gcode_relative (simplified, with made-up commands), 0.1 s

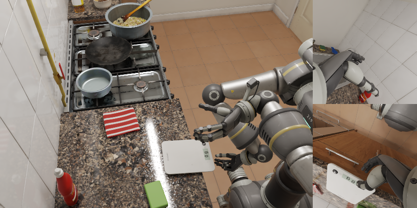R 394 -93 917, 93 -35 -9, -8 3 -100, 31, tips 13 17 104, 20 60 106, 5 61 105, -8 34 56, -18 33 50. L 570 44 1409, 92 -39 -11, -39 -92 -4, 81, tips 13 10 103, 18 -89 104, 3 -90 105, -11 -90 102, -24 -88 86. Camera 768 501 2011, -11 -66 -75, -98 17 -1

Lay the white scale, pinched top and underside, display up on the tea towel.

T1 G91 G1 X10.2 Y-3.8 Z-1.2 A0.0 B0.0 C0.0 S15.5
T1 M100 (thumb) 1.1 16.3 -4.0
T1 M100 (index) -1.0 -9.0 -2.0
T1 M100 (middle) 0.0 -9.0 -2.0
T1 M100 (ring) 0.1 -0.8 -2.0
T1 M100 (little) 0.8 0.0 -2.1
